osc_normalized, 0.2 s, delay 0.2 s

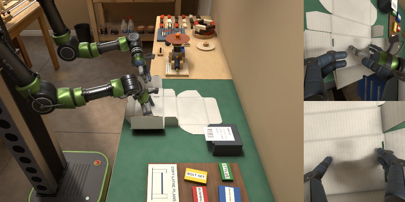R 569 2 20, 38 -3 -93, 2 -100 4, 110, tips 0 -64 145, 12 62 147, -12 64 146. L 542 116 117, 35 -49 -79, -7 -86 50, 31, tips 0 24 130, 12 -24 131, -12 -24 132. Base. Camera 641 -872 813, -6 77 -64, 100 6 -3

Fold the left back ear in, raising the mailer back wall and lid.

[0.002, 0.000, -0.002, 0.000, 0.000, 0.000, -0.71, 0.000, 0.000, 0.000, 0.000, 0.000, 0.000, 0.000, 0.000, 0.000, 0.226, 0.171, -0.111, 0.195, 0.034, 0.040, 0.51, 0.000, 0.000, 0.000, 0.000, 0.000, 0.000, 0.000, 0.000, 0.000, 0.000, 0.000, 0.000]
